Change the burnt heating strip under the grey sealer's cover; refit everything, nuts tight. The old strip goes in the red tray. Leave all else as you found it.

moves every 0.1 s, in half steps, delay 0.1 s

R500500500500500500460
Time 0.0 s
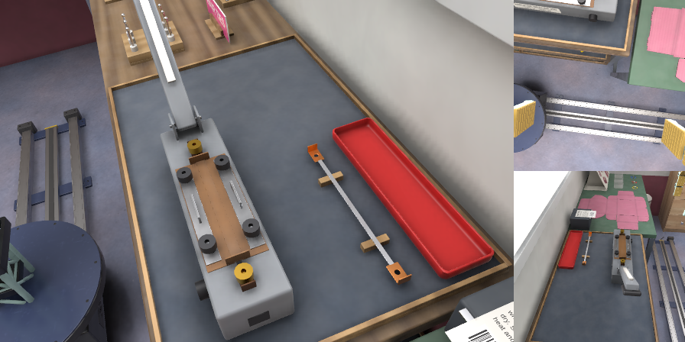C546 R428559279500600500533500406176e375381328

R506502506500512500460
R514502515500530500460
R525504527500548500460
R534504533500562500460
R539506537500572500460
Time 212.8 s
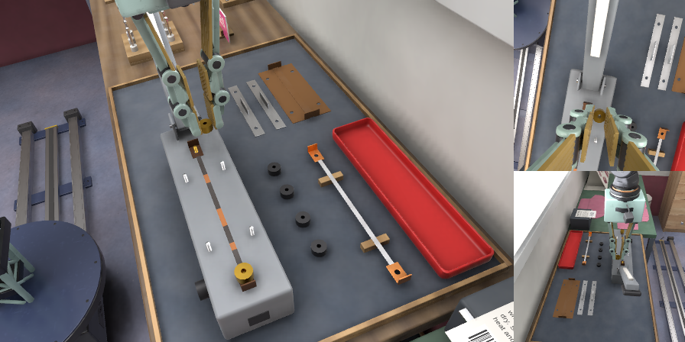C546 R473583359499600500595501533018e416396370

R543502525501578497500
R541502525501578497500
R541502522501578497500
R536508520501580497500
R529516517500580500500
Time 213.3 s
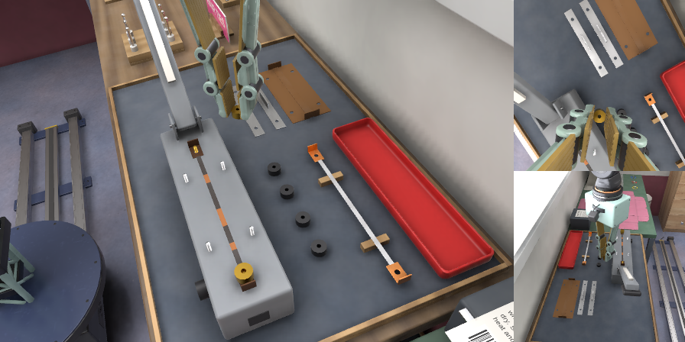C546 R484583365499600500592500462018e421400374

R522526513501580497500
R516532507501578497500
R507540503501578497500
R503546501499578498500
R500550500500580500500
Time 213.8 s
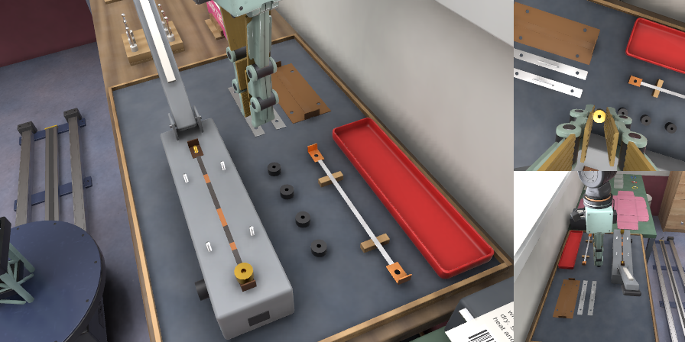C546 R489591368500600500543500410018e427406376

R498548501500578500500
R500544500499570498500
R500536500499558498500
R500528500501536497500
R500520500502516499500
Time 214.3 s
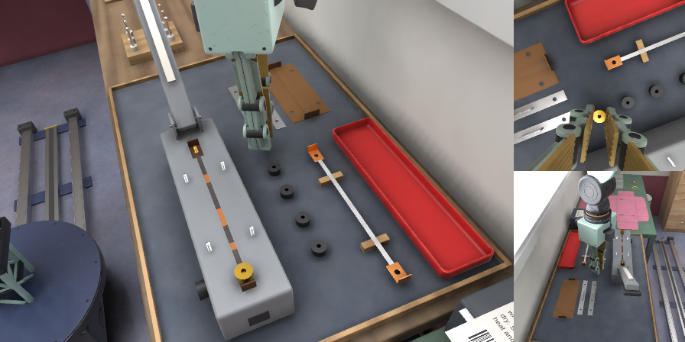C546 R489603368500600500478499402018e434414375

R500512500
R500504500
hold
hold
R500500500500500500510
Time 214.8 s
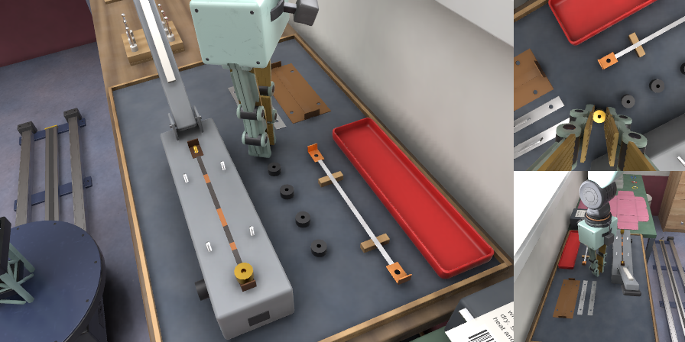C546 R489605368500600500471500404018e435416374

hold
hold
hold
hold
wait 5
R500488500
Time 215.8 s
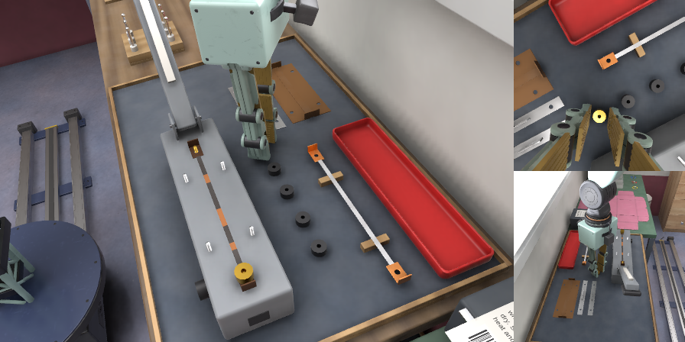C546 R489605368500600500471500404028e435416374

R500474500500502500500
R500462500500508500500
R500456500500514500500
R499438498498524501500
R499424494498534501500
